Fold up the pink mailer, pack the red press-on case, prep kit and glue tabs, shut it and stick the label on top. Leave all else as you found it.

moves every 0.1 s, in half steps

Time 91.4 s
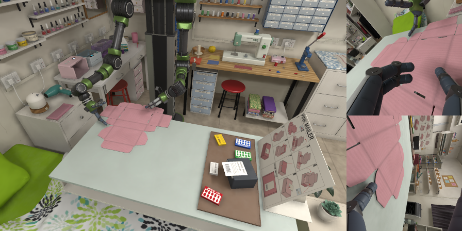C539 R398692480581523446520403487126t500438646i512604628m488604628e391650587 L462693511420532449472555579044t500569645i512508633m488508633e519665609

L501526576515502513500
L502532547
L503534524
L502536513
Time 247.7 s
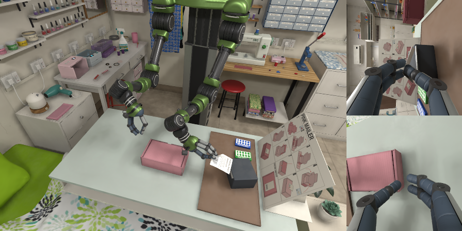C539 R459675431514593466407525528010t500486645i512513646m488513646e464653533 L547676397581515444489599510000t500507645i512495646m488495647e553657497

R543502451514496496500 L387484558516590503500
R543502451513496498500 L385486558517590505500
R543502451511496497500 L385488558518592508500
R543504451511496497500 L384488555518592508500
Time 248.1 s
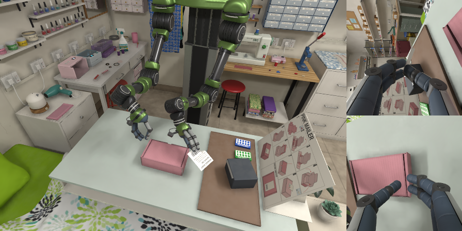C539 R467676422517595474407524527010t500486645i512513646m488513646e465645523 L526674405541525412495597525000t500507645i512495646m488495647e559666513

R543504451512496495500 L384490553519592506500
R543504451512498495500 L385492552521592507500
R540504454511498497500 L385494552523590505500
R529502469507498498500 L390500549526588504500
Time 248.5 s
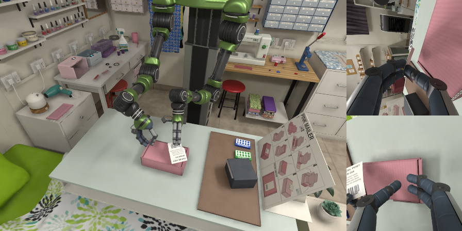C539 R474677413520596481407525527010t500486645i512513646m488513646e466633513 L505673414490537408508593536000t500507645i512495646m488495647e563669519

L400506544529580501500
L431508531521556498500
hold
Li500502499
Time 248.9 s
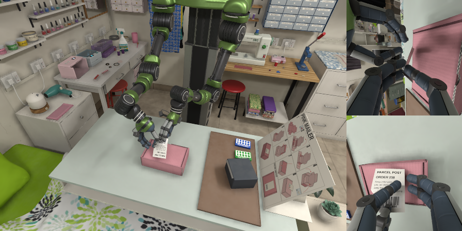C539 R476677411520596483407525527010t500486645i512513646m488513646e467629511 L490675420458548423523588542000t500507645i512495646m488495647e561668516

R501498503 L499498502502502501500t500497499
hold
hold
Lm500503499
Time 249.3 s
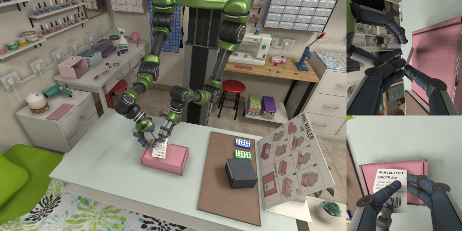C539 R476677411520596483407525527010t500486645i512513646m488513646e467629511 L490675420457549424523587543000t500507645i512495646m488495647e561668515

hold
hold
R501496503
hold
hold
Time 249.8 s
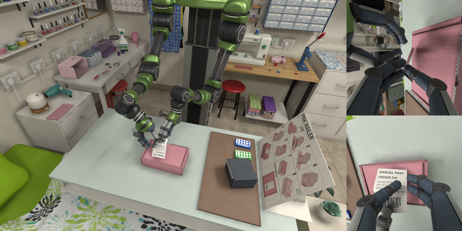C539 R476677411520596483407525527010t500486645i512513646m488513646e467629510 L490675420457549424523587543000t500507645i512495646m488495647e561668515

L499498491
R503498503 L497500482
R506500502 L502508488
R510504501 L509518505
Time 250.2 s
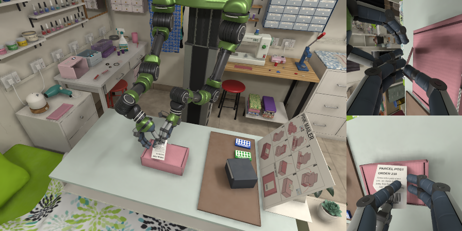C539 R476677411520596483407525527010t500486645i512513646m488513646e467629510 L490676418457549424523587543000t500507645i512495646m488495647e560667514

R515506500 L513526519
R517506499 L515528524
R520506498 L515530524
R522508497 L514532521
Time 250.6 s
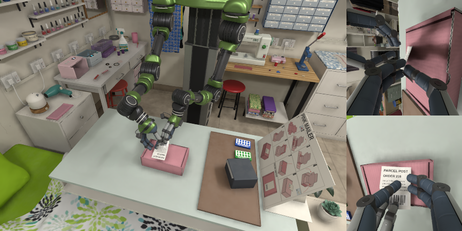C539 R479679410520596483407525527010t500486645i512513646m488513646e468629510 L493681422457549424523587543000t500507645i512495646m488495647e564669518

R527512496 L512534521
R527512496 L509532518
R520508498 L506522513
L504510508
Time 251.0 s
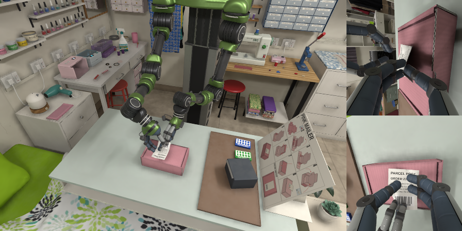C539 R483681409520596483407524527010t500486645i512513646m488513646e470628509 L494686424457548424523587543000t500507645i512495646m488495647e567671522

hold
hold
hold
R504502501 L499496497503500499500i500501500
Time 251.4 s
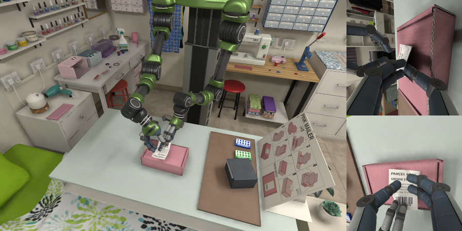C539 R483681409520596483407525527010t500486645i512513646m488513646e470628509 L494686424457549424523587543000t500507645i512495646m488495647e567671522

R508504501 L497494495505500497500t500499500m500501500
R513508500 L496492492506500495500t500501500i500499500m500499500
R513508500 L496492492506500495500t500502500i500498500m500498500
R513508500 L495492494506500495500t500504500i500496500m500496500
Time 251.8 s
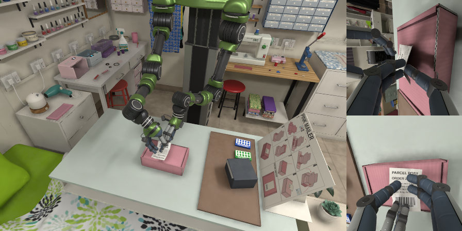C539 R485683409520596483407525527010t500486645i512513646m488513646e471627509 L493685423459552425525585546000t500509645i512494646m488494647e565670519

R513508500 L495492494506500495500t500505500i500495500m500495500
R513508500 L495492494506500495500t500514500i500487500m500487500
R513510500 L494492492506500495500t500524499i500480500m500480500
R511512499 L495494494505500497500t500526499i500481500m500481500
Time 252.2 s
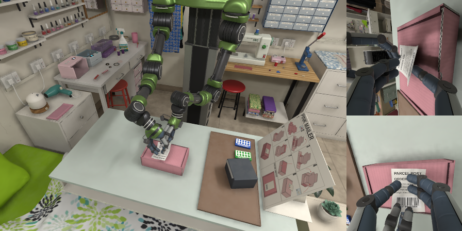C539 R487685408520596483407525527010t500486645i512513646m488513646e472626508 L493684422460556427527583549030t500526645i512479647m488479647e562669516

R510518501500502500500 L497494495505500497500t500522498
R507522504 Lt500514499
R505526506 L500498500t500507499
R501526504497502501500 Lt500501500
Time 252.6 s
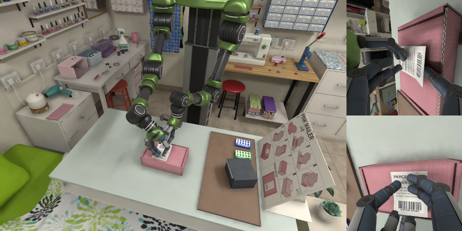C539 R488689408520596483407524528010t500486645i512513646m488513646e473625507 L492684421460557428528582550055t500542644i512470647m488470647e561668515

R501524504 Lt500499501
Lt500497501
R501512504497500501500 Lt500495501
Rm500504503 Lt500494501
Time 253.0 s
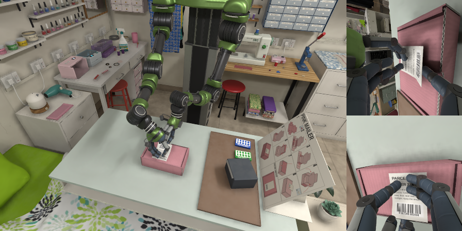C539 R488690408519596481407524528008t500486645i512512646m488510644e473625507 L492684421461557428528582550052t500539645i512470647m488470647e561668515

Lt500494501
Ri500502501m500506503 Lt500494501
Rm500507504 Lt500495501
L499500504
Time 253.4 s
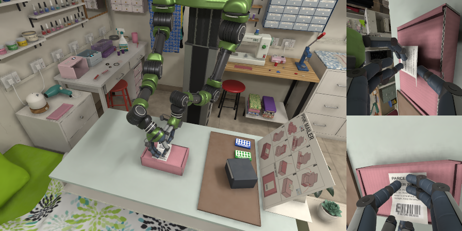C539 R488690407519596481407524528008t500486645i512512646m488510645e473625507 L492684421461558428528582550045t500532646i512470647m488470647e561668514

Ri500503501m500508504 L501500509t500498500
Ri500503502m500509505 L503500511
L503498511
Rm500510505
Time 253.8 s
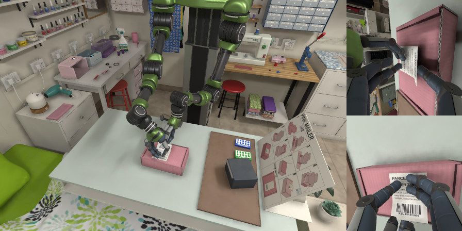C539 R488690407519596481407524528008t500486645i512512646m488510645e473626507 L493684422460557428528582550045t500532646i512470647m488470647e562668515

Ri500504501m500511505 L501496511
Ri500504501m500512505 L503496511
L503496511t500499499
Rm500513505
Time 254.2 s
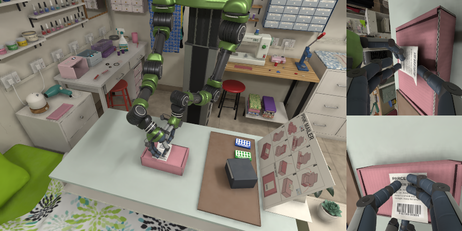C539 R488690407519596481407524528009t500486645i512513646m488510645e473626507 L493684423460557428528582550045t500532646i512470647m488470647e562668516

Rm500514505
Rm500514506 Lt500498498
Rm500515506
Rm500516506
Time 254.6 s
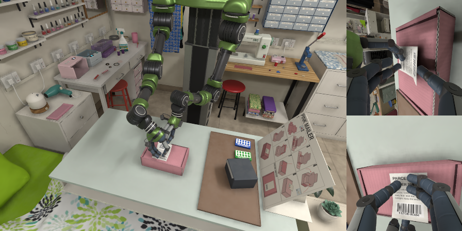C539 R488690407519596481407524528009t500486645i512514647m488511646e473626507 L493684423460557428528582550045t500532645i512470647m488470647e562668516

hold
Ri500503501m500517505 Lt500499500
Ri500502501m500517505 L501498503t500500501
hold
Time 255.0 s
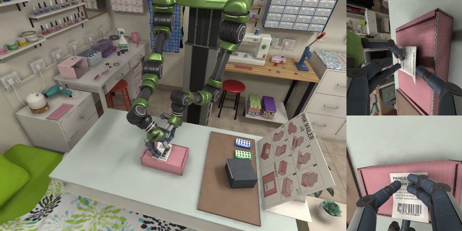C539 R488690407519596481407524528010t500486645i512515647m488511646e473625507 L493684424460557428528582550044t500531645i512470647m488470647e562668516

Ri500501501m500518505
L501500503
hold
Ri500500501m500519505 L501500504
hold
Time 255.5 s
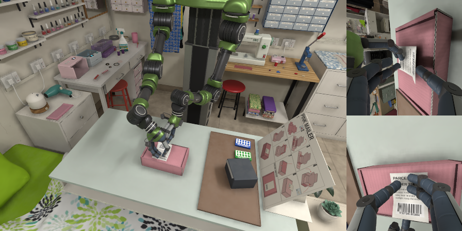C539 R488689407519596481407524528010t500486645i512515647m488511646e473625507 L493684424460557428528582550044t500531645i512470647m488470647e562669517

Ri500499500
R500516506m500520506
hold
Rm500521506
hold
Ri500500499
Rm500522505
L499500497
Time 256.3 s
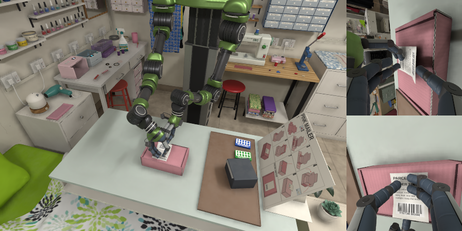C539 R488690407519596481407524528010t500486645i512513647m488512646e473625507 L493684424460557428528582550044t500531645i512470647m488470647e562669517

Rm500523506
hold
L500500500
Rm500523506
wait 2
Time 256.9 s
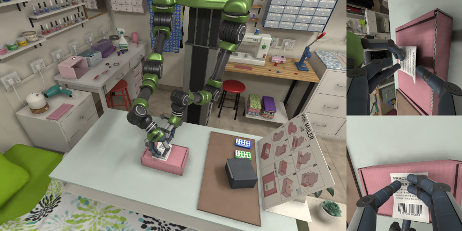C539 R488690407519596481407524528010t500486645i512514646m488512646e473625507 L493684424460557428528582550044t500531645i512470647m488470647e562669517

Rm500524506 L502500507
L504500514
L505500518
R500516506500500500500 L505500518
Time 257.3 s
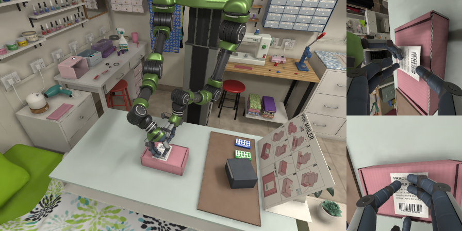C539 R488690407519596481407524528010t500486645i512514646m488512646e473625507 L494684426460557428528582550044t500531645i512470647m488470647e563669518

Rm500525506 L504500514
hold
R498516508
hold
